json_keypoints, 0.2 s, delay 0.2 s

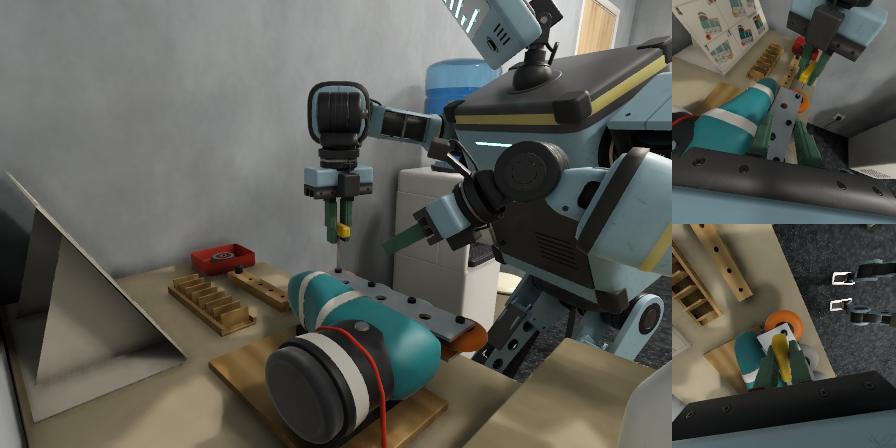R 530 10 164, -1 0 -100, -99 -15 1, 15. L 486 143 184, 44 -69 -58, -84 -54 1, 30. Base. Camera 770 632 357, -34 -91 -25, -94 35 1
{"right": {"points": [531.5, 10.3, 283.6, 547.9, 12.7, 163.5, 513.0, 7.3, 163.8]}, "left": {"points": [433.3, 225.6, 253.8, 464.7, 129.8, 184.1, 506.7, 156.8, 183.8]}, "base": [0.0, 0.0, 0.000]}

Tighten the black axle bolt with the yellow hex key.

{"right": {"points": [530.8, 11.3, 289.5, 536.5, 18.1, 169.4, 524.0, 2.4, 169.6]}, "left": {"points": [433.7, 225.7, 253.6, 465.0, 129.8, 183.9, 507.1, 156.9, 183.5]}, "base": [0.0, 0.1, 0.000]}
